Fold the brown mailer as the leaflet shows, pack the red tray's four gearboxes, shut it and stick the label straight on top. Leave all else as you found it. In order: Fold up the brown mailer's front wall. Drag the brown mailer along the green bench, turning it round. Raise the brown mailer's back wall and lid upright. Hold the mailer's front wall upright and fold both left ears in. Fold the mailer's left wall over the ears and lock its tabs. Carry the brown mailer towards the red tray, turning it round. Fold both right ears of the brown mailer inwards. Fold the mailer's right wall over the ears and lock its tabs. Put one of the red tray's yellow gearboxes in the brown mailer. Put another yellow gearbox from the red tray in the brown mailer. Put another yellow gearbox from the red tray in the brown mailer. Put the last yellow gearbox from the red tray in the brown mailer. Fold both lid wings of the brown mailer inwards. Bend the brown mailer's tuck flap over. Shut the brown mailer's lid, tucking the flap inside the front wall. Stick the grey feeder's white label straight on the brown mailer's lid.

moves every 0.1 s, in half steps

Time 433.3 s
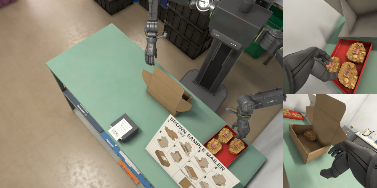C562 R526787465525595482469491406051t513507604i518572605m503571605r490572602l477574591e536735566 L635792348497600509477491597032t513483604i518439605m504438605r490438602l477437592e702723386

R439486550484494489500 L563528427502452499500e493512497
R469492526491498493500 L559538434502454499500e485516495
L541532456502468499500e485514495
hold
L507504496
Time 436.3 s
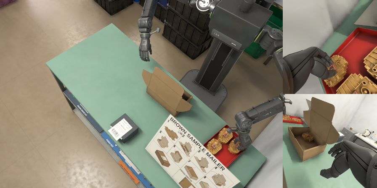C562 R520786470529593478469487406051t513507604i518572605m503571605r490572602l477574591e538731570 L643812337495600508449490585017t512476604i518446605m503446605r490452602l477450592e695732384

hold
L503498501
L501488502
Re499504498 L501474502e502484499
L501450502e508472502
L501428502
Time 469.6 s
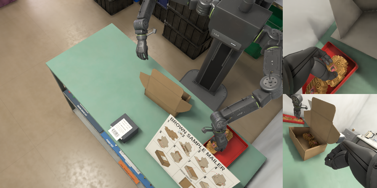C562 R516786467530593480475487404000t513535604i518542605m503541604r489542602l477544592e535733566 L610811337495599509451489587030t513482605i517439605m503439605r490439602l477437591e662732386

hold
hold
Lt499496500i500503500m500503500r500503500l500504500
Lt499494500i500505500m500505500r500505500l500506500
Li500505500m500506500r500505500
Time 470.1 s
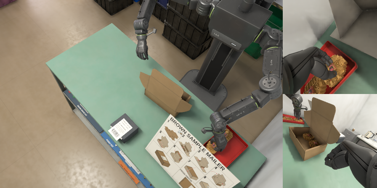C562 R516786467530593480475487404000t513535604i518542605m503541604r489542602l477544592e535733566 L610812336494599509451489587022t512478605i517443605m503443606r490443602l477441591e662733386

Lt500495500i500505500m500506500r500505500l500505500
Lt500494500i500501500m500506500r500505500l500505500
Lt500497499i500502499m500501499r500506500l500506500
Lt501492498i500504499m500501499
Lt501487496i500507498m500503498
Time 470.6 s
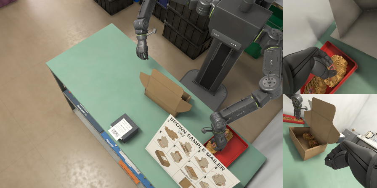C562 R516786467530593480475487404000t513535604i518542605m503541604r489542602l477544592e535733566 L610812336494599509451489587018t512476605i517445605m503445606r490450602l477448591e662733386

Lt501485495i500507498m500504498
Li500508498m500505498r500502500l500501500
Lr500503499
hold
L503498501
L504488502
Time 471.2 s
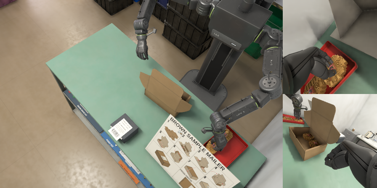C562 R516786467530593480475487404000t513535604i518542605m503541604r489542602l477544592e535733566 L610812336494599509451489587017t513475604i518445605m503446605r490451602l477450591e662733386

L504474502e499480498
L503450501
L503430501
L503418501
L502418503500502500500
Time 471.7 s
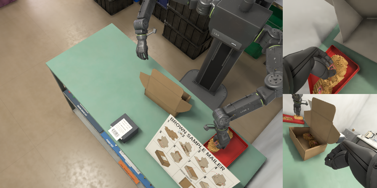C562 R516786467530593480475487404000t513535604i518542605m503541604r489542602l477544592e535733566 L610799337494599509451490587017t512475604i518445605m503446605r490453602l477450591e664726386

L502424515500506500500
L500434531500514500500
L498450550500526500500e531458500
L496466563502536499500e533464501
L496482575502542499500e533470501
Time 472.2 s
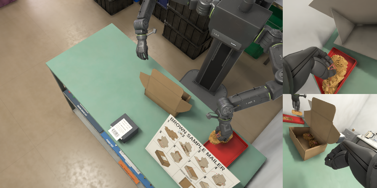C562 R516786467530593480475487404000t513535604i518542605m503541604r489542602l477544592e535733566 L609788344495600509463490592017t512475604i518445605m503446605r490453602l477450591e671717385

L495490578502544499500
L496496579500546500500
L495496580500546500500
L495496580502546499500
L495496580502546499500
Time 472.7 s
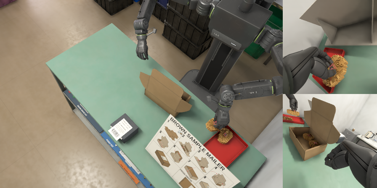C562 R516786467530593480475487404000t513535604i518542605m503541604r489542602l477544592e535733566 L608787360499600509495491599017t512475604i518445605m503446605r490453602l477450591e678713386

L495496580503546501500e520488502
L495498580503546501500e515488502
L492496580500546500500
L489498579500546500500
L480496575500546500500
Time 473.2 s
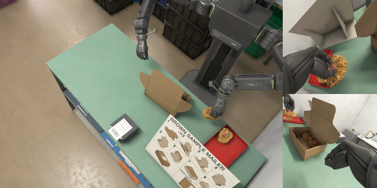C562 R516786467530593480475487404000t513535604i518542605m503541604r489542602l477544592e535733566 L605786379503600509533491594017t512475604i518445605m503446605r490453602l477450591e682710386

L471498571502546499500
L459498564503546501500e472494503
L451500558503546501500
L445500552501546502500
L440500548500544500500
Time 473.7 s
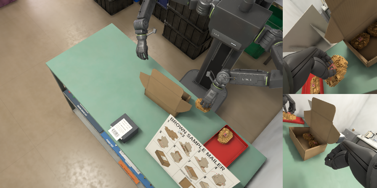C562 R516786467530593480475487404000t513535604i518542605m503541604r489542602l477544592e535733566 L595786392506599508563490577017t512475604i518445605m503446605r490453602l477450591e676710387

L435500544500538500500
L434500542500530500500e439502511
L436500541501518502500e432502515
L436500541e431502518
L437502543e426508521
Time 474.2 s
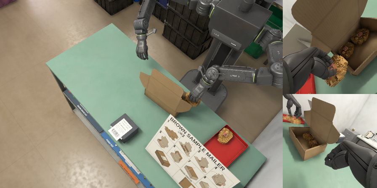C562 R516786467530593480475487404000t513535604i518542605m503541604r489542602l477544592e535733566 L582786400508599507575489565017t512475604i518445605m503446605r490453602l477450591e662710389

L437504543e427512523
L437506543e429512526
L439508542e430516528
L439512542e432514531
L442512539
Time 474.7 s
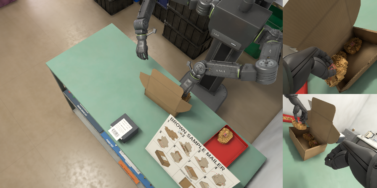C562 R516786467530593480475487404000t513535604i518542605m503541604r489542602l477544592e535733566 L568788409508599507575489565017t512475604i518445605m503446605r490453602l477450591e647712395

L461510528
hold
L498500504
Lt501487496i499509497
hold
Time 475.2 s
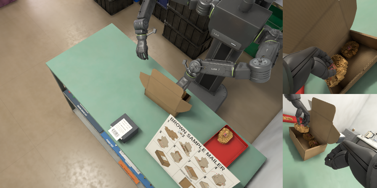C562 R516786467530593480475487404000t513535604i518542605m503541604r489542602l477544592e535733566 L562790413508599507575490565017t512475604i517445605m503446605r490453601l477450591e642714398

L503502501
L506522506
L511544510e494540494
L514560512e497558490
L513566511
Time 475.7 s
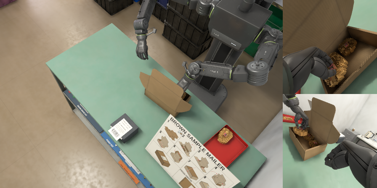C562 R516786467530593480475487404000t513535604i518542605m503541604r489542602l477544592e535733566 L563796414508599507575490565017t512475604i517445605m503446605r490453601l477450591e641719397

L509568507
L505566504e493556500
L500552500e496554498
L500536496e499544498
L499524494e498532501
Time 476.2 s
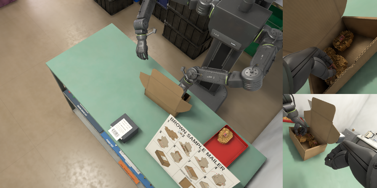C562 R516786467530593480475487404000t513535604i518542605m503541604r489542602l477544592e535733566 L564809414508599507575490565017t512475604i517445605m503446605r490453601l477450591e640730396

L500518496t500490498i500506499m501504499
L499510498t500497500i500502500m500501500
Lt500501500i500499500m500499500r500499500l500499500
Lm500499500r500498500l500498500
Lt500501500i500498500m500498500r500497500l500497500
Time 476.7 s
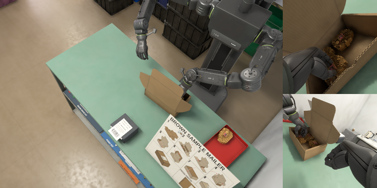C562 R516786467530593480475487404000t513535604i518542605m503541604r489542602l477544592e535734566 L563811414508599507575490565020t512477605i517444605m503445605r490451601l477448591e640733396

Lt500502500i500497500m500497500r500497500l500497500
hold
Li500500499
L503500501t500501500i500501500r500494500l500494500
Lr500493501
Lt501501500
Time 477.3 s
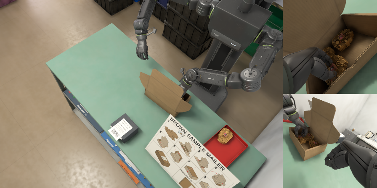C562 R516786467530593480475487404000t513535604i518542605m503541604r489542602l477544592e535734566 L563811414508599507575490565024t512479605i517442605m503442606r490445602l477442592e640733396

hold
L503494501i501500500r500499500
L501472497
L499452494r500499500
L500456496
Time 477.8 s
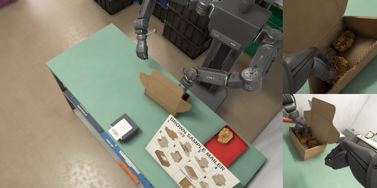C562 R516786467530593480475487404000t513535604i518542605m503541604r489542602l477544592e535734566 L563808414507599507575490565025t513479605i518442605m503442606r490442602l477440591e641731396

L502476499
hold
hold
hold
L487498510500498500500t500496500i500503500m500503500r500503500l500503500
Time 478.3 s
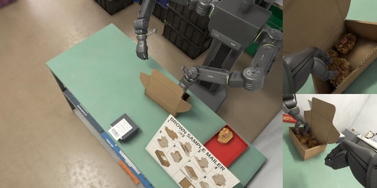C562 R516786467530593480475487404000t513535604i518542605m503541604r489542602l477544592e535734566 L563805413508599507575490565025t513479605i518442605m503442606r490441602l477440591e641730396

L475496520500494500500t500494500i500505500m500506500r500505500l500505500
L464494529500492500500i500505500r500505500l500505500
L460494531500490500500t500495500i500506500m500506500r500505500l500505500
L460494531498490501500t500495500i500506500m500506500r500505500l500505500e456502536
L460496531499490503500t500495500i500506500m500506500r500505500l500505500
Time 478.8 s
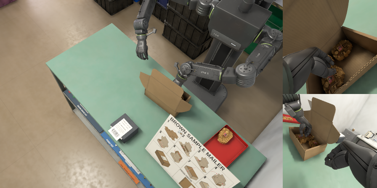C562 R516786467530593480475487404000t513535604i518542605m503541604r489542602l477544592e535734566 L555804419508599507571489569009t513472605i518450606m503450606r490449602l477447592e634731401

L462498530499492503500t500495500i500506500m500506500r500506500l500505500
L463502532500492500500t500495500i500506500m500506500r500506500l500505500e462526537
Re498500497 L464508529500492500500t500494500r500506500l500505500e468540536
L467518527500492500500t500494498i499505498m500503499l500504500e472554535
L478528518499494503500t502481492i499511495m501506497e483556526
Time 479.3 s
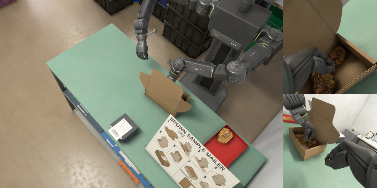C562 R516786467530593480475487404000t513535604i518542605m503541604r489542602l477544592e535733566 L546806426507599508566489574000t513465605i518457606m503458605r490457603l477455592e626736409

L492538510t502481491i499511495e496560516
L500540500t502484494i499510497e505560509
L502540499t501495499i498504499m500501500e503554510
L501528497t500499500i498503499m499500500e503544510
L498514497t500500499i499502499e501530509
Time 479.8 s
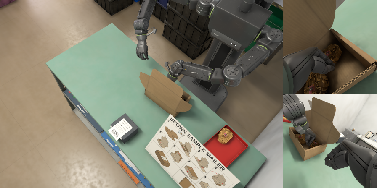C562 R516786467530593480475487404000t513535604i518542605m503541604r489542602l477544592e535733566 L544814426507599508566490575000t512464604i518457606m503459605r490458602l477456592e626748412

L496502493t500500499e500520507
L494500494e498518508
L493498497t501496499m501500500e497520511
L490498503e495518515
L490498506
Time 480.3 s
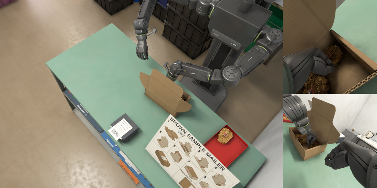C562 R516786467530593480475487404000t513535604i518542605m503541604r489542602l477544592e535733566 L543814425507599508566490575000t512466604i518459605m503459605r490458602l477456592e626752413

L489500509t501496499
L489500509
L490500506t500497499
L493500504i500499500
L499496503
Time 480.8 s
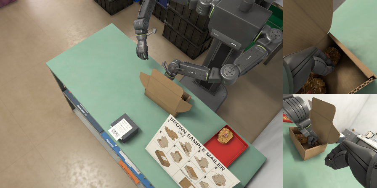C562 R516786467530593480475487404000t513535604i518542605m503541604r489542602l477544592e535733566 L540814427506600507566490575000t512466605i518459605m504460605r490458602l477456592e624753416

L509480507
L516458511
L520436509e501458478
L516420504t501496498e503448477
R503498501 L520414495e507444473
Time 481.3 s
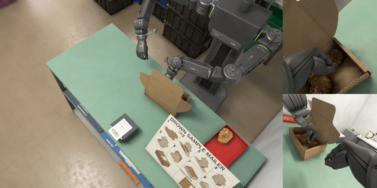C562 R516786467530593480475487404000t513535604i518542605m503541604r489542602l477544592e535733566 L542803428506600507566491575000t512466604i518459605m504459605r490458602l477456592e625747412

L528416488e515444467
L544434476t500502500i501494501m500496500r499495500l499496501e530438456
L560450464t500512501i502485502m500491500r499487501l499490501e542428449
L571468455t500518500i501480501m500482500r500483500l500484500e550424447
L576478452i500481501m500484500r501489499e554420454
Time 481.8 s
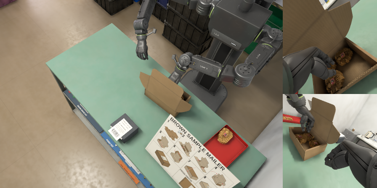C562 R516786467530593480475487404000t513535604i518542605m503541604r489542602l477544592e535733566 L553791422505600507566491575020t512478604i519445608m504446605r489444603l476444592e632733403

Re499502498 L578484451i499486499m500489500r501491499e557424459
L578488451i499495498l500495500e561438461
L580486450t501501500r500497500e561440466
L580490450e563452469
L580490450t501499501i499501500e572462468
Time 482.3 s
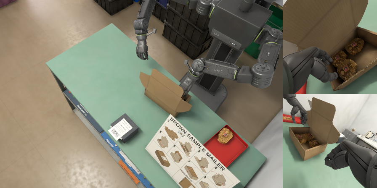C562 R516786467530593480475487404000t513535604i518542605m503541604r489542602l477544592e535733566 L569789411505600507566491575034t512484604i518438605m504439605r490438602l476437592e646719394

L578492451501498497500
L579494453501494497500
L579496453501488497500
L580498454500476500500
L580498454500464500500e559490486
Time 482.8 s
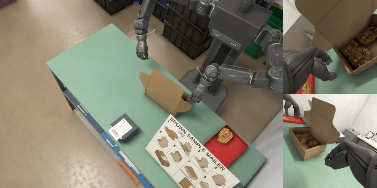C562 R516786467530593480475487404000t513535604i518542605m503541604r489542602l477544592e535733566 L586788401505600508559490580032t513483605i517438606m504439605r490438602l477437592e662716388

L579498453502456499500e548472494
L577498449501454497500e543470498
L574500444501454497500e546480496
L569502440499454498500e540484497
L566504435500452500500e535482500
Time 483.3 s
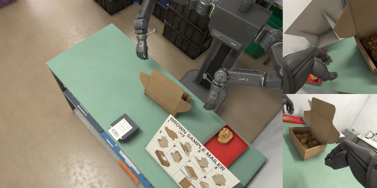C562 R516786467530593479475487404000t513535604i518542605m503541604r489542602l477544592e535733566 L600788390503599510532490594032t513483605i517438606m504439605r490438602l477437592e673712386

L562506432500452500500e531486500
L558506430500454500500
L556506429499454498500
L556508429499454498500
L557508428499454498500
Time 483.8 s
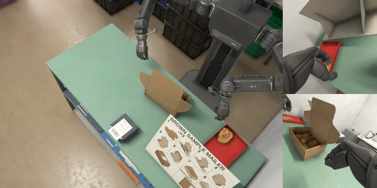C562 R516786467530593480475487404000t513535604i518542605m503541604r489542602l477544592e535733566 L613790374499599510494489599032t513483605i517438606m504439605r490438602l477437592e681712386

L557508428500454500500e522508498
L556508429500454500500
L556510429500454500500
L555516432499454498500
L553528438497454499500
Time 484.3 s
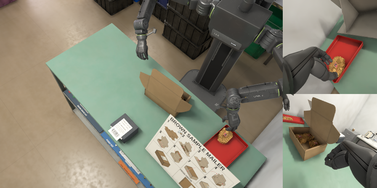C562 R516786467530593480475487404000t513535604i518542605m503541604r489542602l477544592e535733566 L625793358496599510460489591032t513483605i517438606m504439605r490438602l477437592e686714385

L549536445498456501500
L534530463498470501500
L519516481
hold
hold
hold
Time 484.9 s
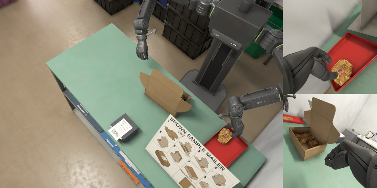C562 R516786467530593480475487404000t513535604i518542605m503541604r489542602l477544592e535733566 L630797352494599508445489583032t513483605i517438606m504439605r490438602l477437592e687718384

hold
L498542501500498500500t500499500i500501500m500501500r500501500e475516497
L497580502
L498590501
L501564502
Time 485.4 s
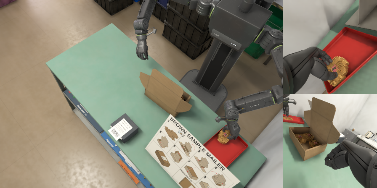C562 R516786467530593480475487404000t513535604i518542605m503541604r489542602l477544592e535733566 L629809352494599509445490583030t513482605i517439606m504439605r490439602l477437592e683723384

L503534501
hold
L501502502
Lt500496500i500503500m500503500r500502500l500502500
Lt500494500i500506500m500505500r500505500l500504500
